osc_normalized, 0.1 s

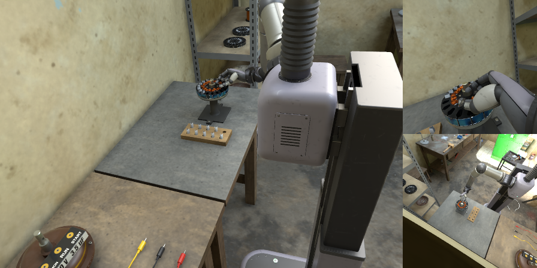R 360 -462 964, 71 59 -38, 69 -70 19, 8, tips 13 25 104, 13 54 105, 6 37 62, -8 33 55. Base. Camera 27 625 1586, 30 -73 -61, -95 -30 -11

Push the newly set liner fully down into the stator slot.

[-0.002, 0.001, 0.029, 0.000, 0.000, 0.000, 0.81, 0.000, 0.000, 0.000, 0.000, 0.000, 0.000, 0.000, 0.000, 0.000, 0.000, 0.000, 0.000, 0.000, 0.000, 0.000]
